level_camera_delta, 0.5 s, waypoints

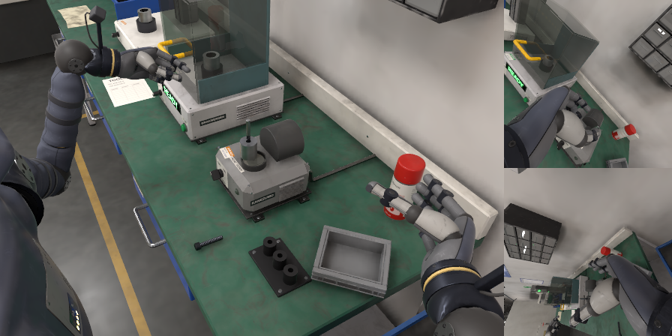R 197 388 402, -48 -8 87, 80 38 47, 96, tips 15 -12 123, 21 106 124, 4 106 125, -13 107 122, -28 104 102. L -163 474 862, 91 32 -24, -20 -15 -97, 23, tips 15 -20 124, 16 -72 125, 6 -43 74, -10 -40 66, -21 -39 60. Camera 834, 0 66 75, 100 0 0

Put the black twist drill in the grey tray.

R500500500 L559536498518510534490t500498500i500501500m500500501r500500500l500500500
